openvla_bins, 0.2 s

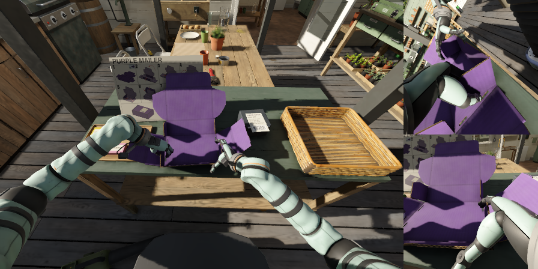R 39 82 607, -73 31 61, 21 -75 63, 81, tips 6 -30 89, 13 107 91, 4 108 92. L -155 84 624, 0 55 84, -100 -1 0, 12, tips 12 -27 104, 17 -51 105, 6 -51 105. Base. Head 0 45. Camera 578, 0 -63 -78

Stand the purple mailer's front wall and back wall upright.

128 128 128 128 128 128 255 131 127 129 132 129 128 126 128 128 128 128 129 128 128 128 79 128 127 128 128 128 128 128 128 128 128 128 128 128 128
